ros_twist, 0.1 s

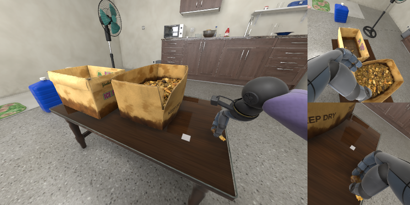R 656 -44 78, -18 15 -97, 98 -4 -19, 14, tips 17 21 106, 26 51 106, 7 51 106. L 493 347 588, 76 -41 -50, -12 -85 51, 52, tips 17 -6 106, 26 -74 107, 7 -74 107. Camera 295 41 357, 78 39 -48, 44 -90 0

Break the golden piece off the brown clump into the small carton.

right_twist: {linear: {x: 0.038, y: -0.003, z: 0.077}, angular: {x: 0.21, y: 0.53, z: -0.53}}
right_gripper: {position: 0.000}
right_thumb: {thumb_x: 0.000, thumb_y: 0.000, thumb_z: 0.000}
right_index: {index_x: 0.000, index_y: 0.000, index_z: 0.000}
right_middle: {middle_x: 0.000, middle_y: 0.000, middle_z: 0.000}
left_twist: {linear: {x: -0.026, y: 0.041, z: -0.170}, angular: {x: -0.42, y: -0.01, z: -0.36}}
left_gripper: {position: 0.032}
left_thumb: {thumb_x: 0.000, thumb_y: -0.031, thumb_z: 0.000}
left_index: {index_x: 0.000, index_y: 0.043, index_z: 0.001}
left_middle: {middle_x: 0.000, middle_y: 0.043, middle_z: 0.001}
